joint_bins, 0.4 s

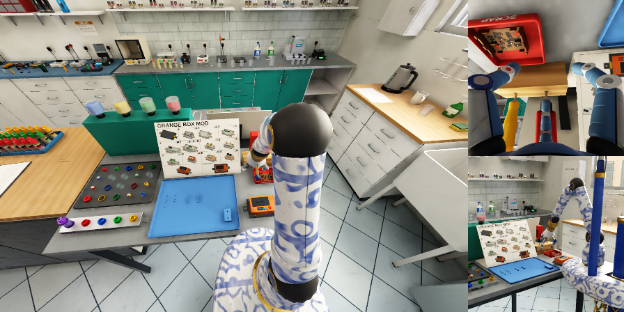R joints -12 20 -13 125 10 9 -63, 537 -6 89, 44 -4 -90, 53 82 22, 91, tips 0 -54 147, 46 27 147, -46 26 147. Torso joints 593. Base. Camera 20 144 717, 68 -6 -73, -9 -100 0

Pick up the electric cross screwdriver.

130 115 130 131 122 150 120 166 128 128 128 128 128 128 128 128 128 128 128 128 128
